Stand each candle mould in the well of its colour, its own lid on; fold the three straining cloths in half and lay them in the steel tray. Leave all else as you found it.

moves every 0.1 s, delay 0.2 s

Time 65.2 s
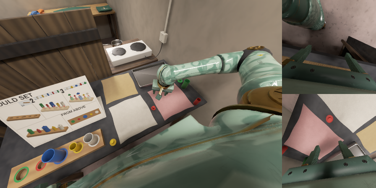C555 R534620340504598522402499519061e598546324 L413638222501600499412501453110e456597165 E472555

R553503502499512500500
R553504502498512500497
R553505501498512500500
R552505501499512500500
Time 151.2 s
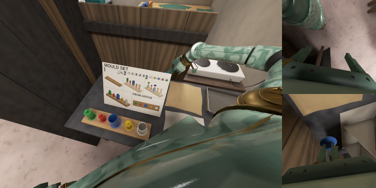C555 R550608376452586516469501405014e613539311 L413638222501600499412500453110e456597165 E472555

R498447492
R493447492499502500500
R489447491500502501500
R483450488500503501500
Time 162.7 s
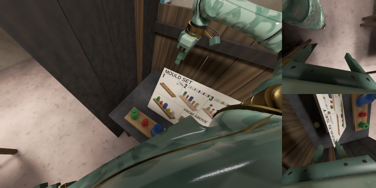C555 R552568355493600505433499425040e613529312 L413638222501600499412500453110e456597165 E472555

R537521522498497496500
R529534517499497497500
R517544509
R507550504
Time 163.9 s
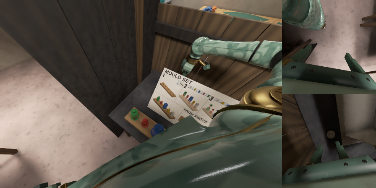C555 R574615367500600500439500421043e613537312 L413638221501600499412500453110e456597165 E472555

R498526498e494507505
R499518498
R499509499
R499503499
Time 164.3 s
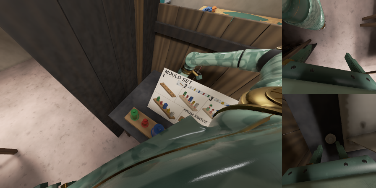C555 R573631366500600500439500420043e610541315 L413638222501600499412500453110e456597165 E472555

hold
hold
hold
hold
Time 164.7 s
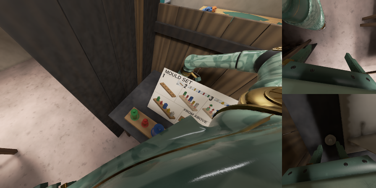C555 R573633366500600500439500421043e609542315 L413638222501600499412500453110e456597165 E472555

hold
R499500500
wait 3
R500503500
R499507500500500500497
R497512500
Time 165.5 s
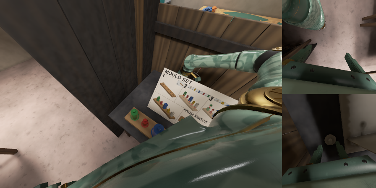C555 R573633366500600500439500421043e609542315 L413638222501600499412500453110e456597165 E472555

R497515500
R497516500
R498517500500501500496
R497517500
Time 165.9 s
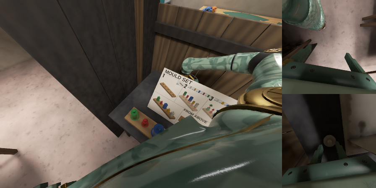C555 R571639366500600500439500420040e607545317 L413638222501600499412500453110e456597165 E472555

R498516500
R499512500
R500507500
hold
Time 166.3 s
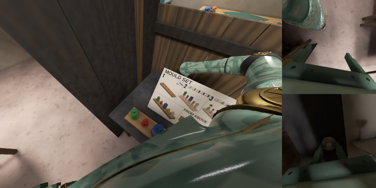C555 R571646366500600500439500421036e604548318 L413638222501600499412500453110e456597165 E472555

R500500500500500500497
hold
hold
hold
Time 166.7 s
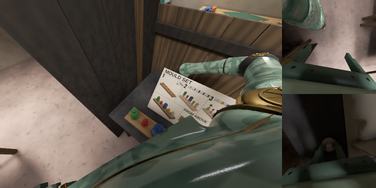C555 R571647367500600500439500421033e603549319 L413638222501600499412500453110e456597165 E472555

hold
R500500499500500500467
hold
hold
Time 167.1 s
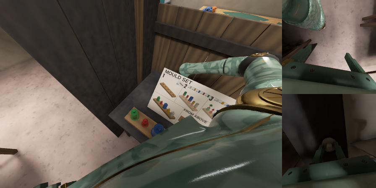C555 R571647367500600500439500421019e603549319 L413638222501600499412500453110e456597165 E472555

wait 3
R501491500
R502481501
R502468502
R503459501
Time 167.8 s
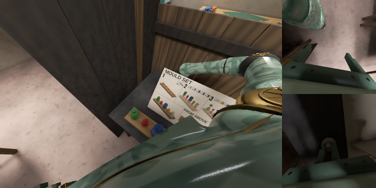C555 R571646366500600500439500421014e604549318 L413638221501600499412500453110e456597165 E472555

R503452501
R503448502
R503445502
R503445501
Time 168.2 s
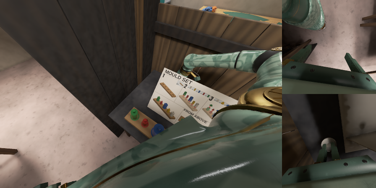C555 R572630367500600500439500421014e609542315 L413638222501600499412500453110e456597165 E472555

R502444500
R501444500499499499500
R501444500
R500445500
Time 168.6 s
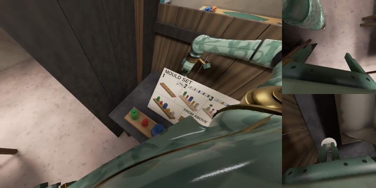C555 R573607367500600500439500421014e614535310 L413638222501600499412500453110e456597165 E472555

R500445500
R497446498
R486452492500501500500
R473460485500502500500
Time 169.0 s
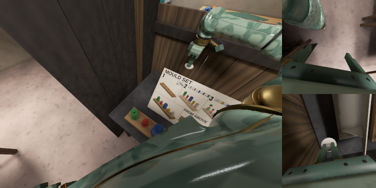C555 R573583367500600500439500421014e615531309 L413638222501600499412500453110e456597165 E472555

R461475479499503499500e490494514
R454488475499503500500e487495515
R451497474499503500500e485496517
R451502473499503500500
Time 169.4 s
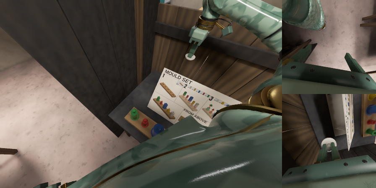C555 R563567362501600501437501422014e613529313 L413638222501600499412500453110e456597165 E472555

R451506473499503501500
R452510473499503501500
R454516474499504501500
R456521474
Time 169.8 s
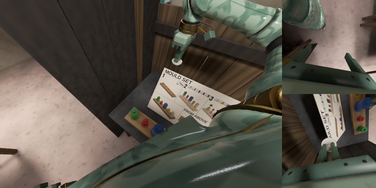C555 R543567351501600501434501425014e605528320 L413638222501600499412500453110e456597165 E472555

R457525475499503501500
R457527475500503501500
R458528475500503501500
R458528475500503501500
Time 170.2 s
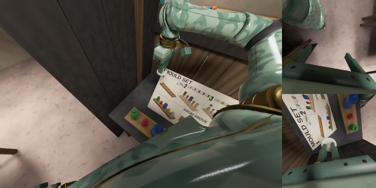C555 R524576341501600500430501429014e594529329 L413638221501600499412500453110e456597165 E472555

R459527475500503501500
R458528475499503500500
R458528476499503501500
R459527476500503501500
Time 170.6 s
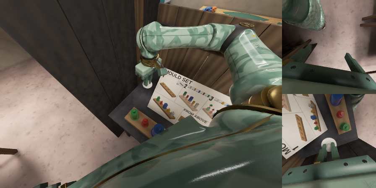C555 R506588330501600500427501432014e577534336 L413638221501600499412500453110e456597165 E472555

R465523478500502501500e461519502
R471519482500502501500
R479514487
R486510492500501501500
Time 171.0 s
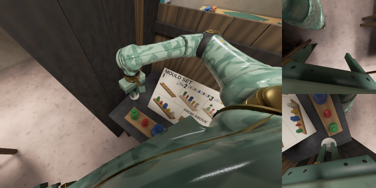C555 R490599321501600500424501435014e559541339 L413638222501600499412500453110e456597165 E472555

R492505496
hold
hold
hold
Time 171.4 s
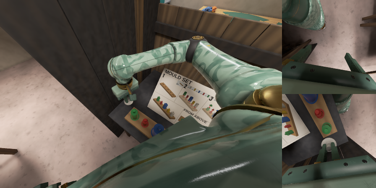C555 R483604317500600500423500436014e552545339 L413638222501600499412500453110e456597165 E472555

B499500498
B497499491
B493497481
B488495471
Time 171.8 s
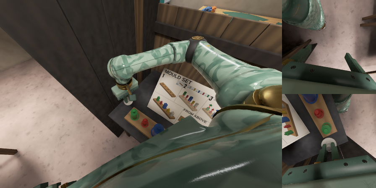C555 R483604317500600500423500436014e551545339 L413638222501600499412500453110e456597165 E472555

R502499499 B484493462
B481492453
B477491444
B474490436
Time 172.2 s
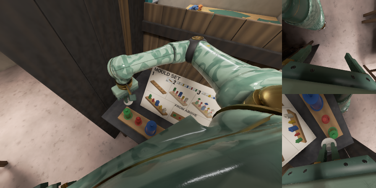C555 R483604317500600500423500436014e549545340 L413638222501600499412500453110e456597165 E472555

B472489431
B469488426
B467488422
B467488420
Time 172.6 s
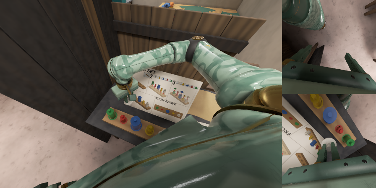C555 R483604317500600500423500436014e547545341 L413638222501600499412500453110e456597165 E472555

B467487418
B466487418
B467488420
B468488423
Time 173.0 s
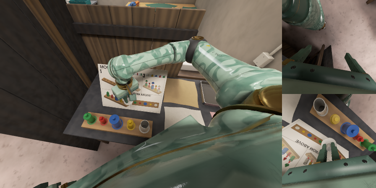C555 R483604317500600500423500436014e546545341 L413638222501600499412500453110e456597165 E472555

B470488427
B472489433
B474490438
B478492446
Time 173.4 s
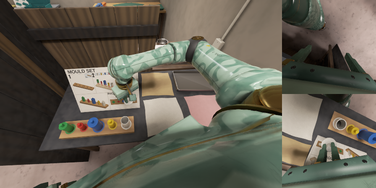C555 R483604317500600500423500436014e547545341 L413638222501600499412500453110e456597165 E472555

B482493454
B485494463
B489495473
B493497483
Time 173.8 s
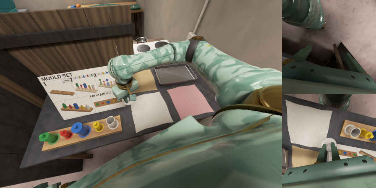C555 R483604317500600500423500436014e549545340 L413638222501600499412500453110e456597165 E472555

hold
hold
hold
hold
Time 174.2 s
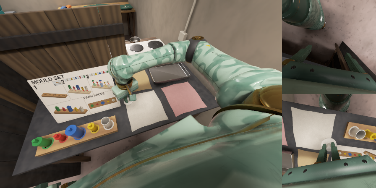C555 R483604317500600500423500436014e551545339 L413638222501600499412500453110e456597165 E472555

hold
hold
hold
R494501496
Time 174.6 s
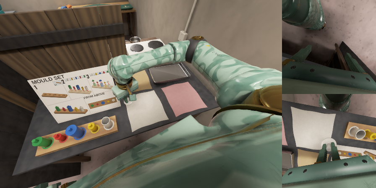C555 R483604317500600500423500436014e551545339 L413638222501600499412500453110e456597165 E472555

R487502492
R478503487
R472503484
R467504481
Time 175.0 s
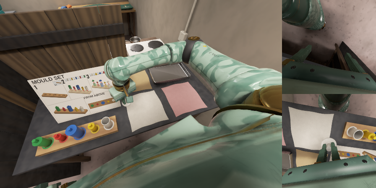C555 R479604315501600500423500436014e548546338 L413638222501600499412500453110e456597165 E472555

R464505479
R462506478e460508487
R462507478e461509484
R464511479500501501500e464511482
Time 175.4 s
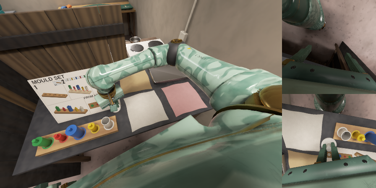C555 R465607307501600500423501436014e533546336 L413638222501600499412500453110e456597165 E472555

R468515481
R479521488
R490524495
R498521498
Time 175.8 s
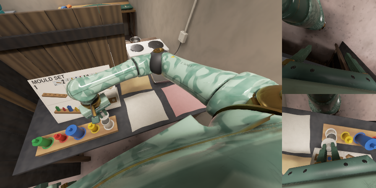C555 R450612299501600500423500437014e517551328 L413638222501600499412500453110e456597165 E472555

R500514499
R500507500
hold
hold
